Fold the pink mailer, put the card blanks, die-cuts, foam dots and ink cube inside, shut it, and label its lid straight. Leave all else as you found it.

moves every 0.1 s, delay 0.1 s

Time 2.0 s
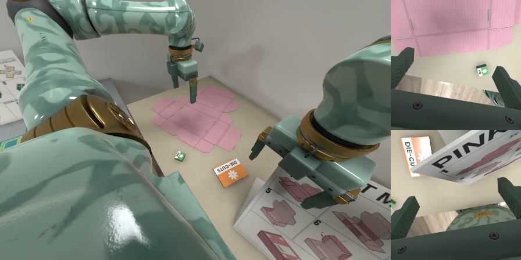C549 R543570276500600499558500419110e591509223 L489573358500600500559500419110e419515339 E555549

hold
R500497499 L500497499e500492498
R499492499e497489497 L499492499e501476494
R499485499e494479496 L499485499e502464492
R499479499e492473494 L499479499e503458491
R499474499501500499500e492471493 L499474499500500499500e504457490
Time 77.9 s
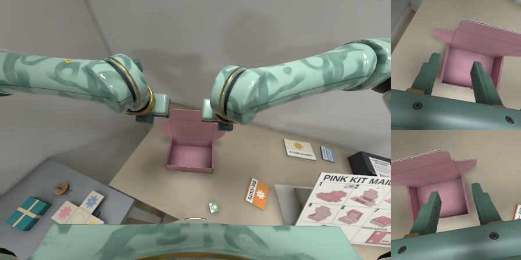C551 R519577322504584554600500493044e588525304 L471577327504585553600500493044e396526296 E500552

hold
hold
hold
B500499498
B500498496
B501498493
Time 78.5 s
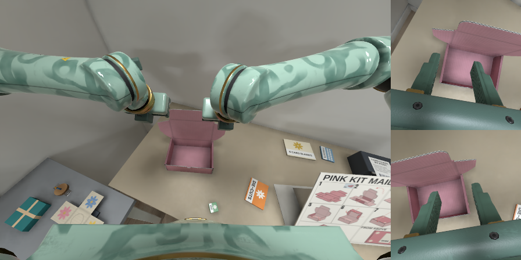C551 R519577322505584554600499492044e588525304 L471577327504585553600500492044e396526296 E500552

B501497491
B501496489
B502495488
B502494486
B501494484
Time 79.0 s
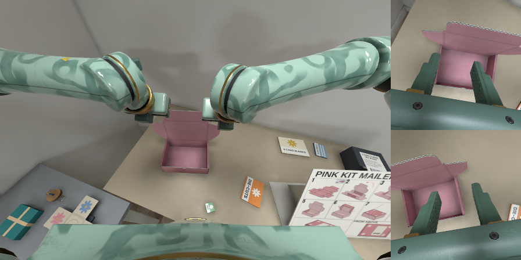C551 R519577322505584554600499492044e587525304 L471577327504585553600500492044e395526296 E500552

B501494483
B502493483
B502493483
B502494483
B502494483
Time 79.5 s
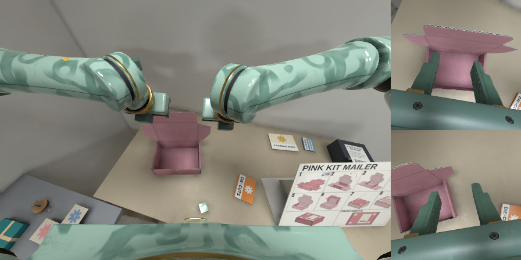C551 R519577322504584554600500492044e587525304 L471577327504585553600500492044e395526295 E500552

B502494484
B502494486
B501495487
B501495488
B501496490
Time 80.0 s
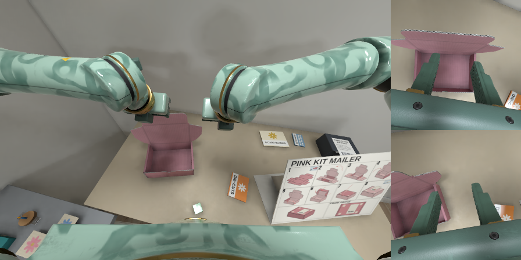C551 R519577322504584554600500492044e587525304 L470577327504585553600500492044e395526295 E500552

B501497493
B501498494
hold
hold
hold
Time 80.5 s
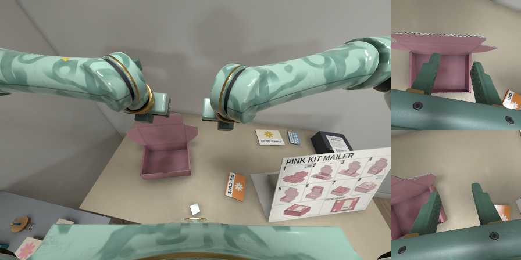C551 R519577322504584554600500492044e588525304 L470577327504585553600500492044e396526296 E500552

hold
hold
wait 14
B498497506
B494490516
B489483528
